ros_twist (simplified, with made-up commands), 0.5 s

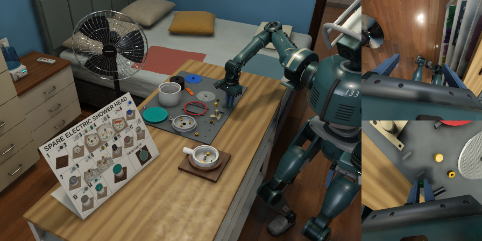R 173 -477 827, -1 0 -100, 6 -100 0, 12. L 436 276 1037, 1 0 -100, 22 -98 0, 110. Base. Camera 1212 490 1802, -47 -63 -61, -80 60 0

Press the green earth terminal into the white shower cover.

right_twist: {linear: {x: 0.032, y: 0.022, z: 0.062}, angular: {x: 0.00, y: 0.00, z: -0.10}}
right_gripper: {position: 0.000}
left_twist: {linear: {x: 0.000, y: 0.000, z: 0.000}, angular: {x: 0.00, y: 0.00, z: 0.00}}
left_gripper: {position: 0.110}
cmd_vel: {linear: {x: 0.000, y: 0.000}, angular: {z: 0.000}}
